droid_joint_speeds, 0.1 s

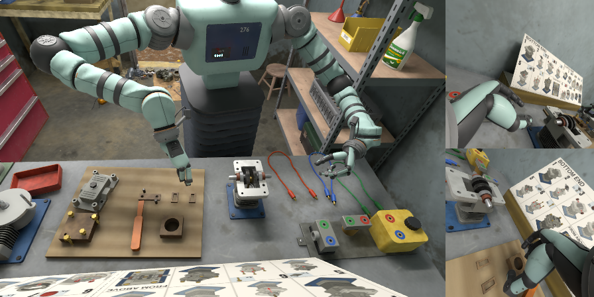R joints 59 82 -64 127 67 -65 78, 456 -249 137, 0 0 -100, 98 21 0, 31, tips 13 9 93, 13 69 93, 5 37 62. L joints 33 43 -24 85 131 -50 24, 541 135 157, -20 -95 -26, -98 21 0, 12, tips 13 -22 104, 13 -56 105, 5 -37 62. Torso joints 259. Base. Camera 871 -292 678, -65 24 -72, 29 96 6

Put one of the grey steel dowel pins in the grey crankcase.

[-0.35, 0.37, -0.22, -0.52, 0.46, 1.49, -2.32, 0.78, 0.000, 0.020, 0.006, 0.000, -0.038, 0.001, 0.000, 0.000, 0.000, 0.01, -0.01, 0.00, -0.02, 0.00, -0.01, 0.00, 0.85, 0.000, 0.000, 0.000, 0.000, 0.000, 0.000, 0.000, 0.000, 0.000, 0.000, 0.000, 0.000, 0.00]
